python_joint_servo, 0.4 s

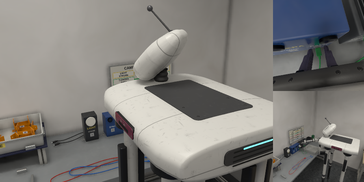R joints 64 97 -98 100 65 -62 42, 859 -164 80, 53 -17 -83, 0 -98 20, 31. Torso joints 605. Base. Camera -586 420 838, 87 -37 -32, -40 -92 -3
arm.servo_j([1.110, 1.684, -1.717, 1.746, 1.129, -1.084, 0.733])
arm.gripper.move(0.031)
torso.move(0.605)
base.move(0.000, 0.000, 0.000)

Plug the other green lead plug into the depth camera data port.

arm.servo_j([1.181, 1.632, -1.658, 1.714, 1.274, -0.991, 0.644])
torso.move(0.602)
